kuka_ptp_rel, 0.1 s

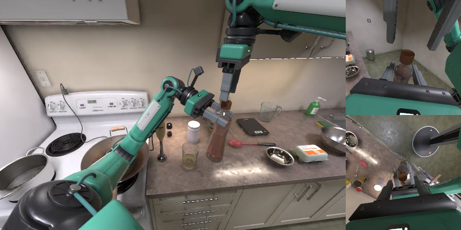R joints 128 -7 -92 64 -53 100 161, 502 169 548, 0 0 -100, -100 -6 0, 60. L joints 44 38 -9 117 -68 79 -26, 504 158 464, 5 -96 -26, -100 -5 0, 47. Torso joints 793. Camera 126 60 696, 66 54 -53, 63 -77 0

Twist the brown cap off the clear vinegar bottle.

R: PTP_REL {A1 -0.33, A2 0.19, A3 -0.64, A4 1.12, A5 -0.01, A6 -1.02, A7 0.34}
R: GRIP(41.3)
L: GRIP(37.1)
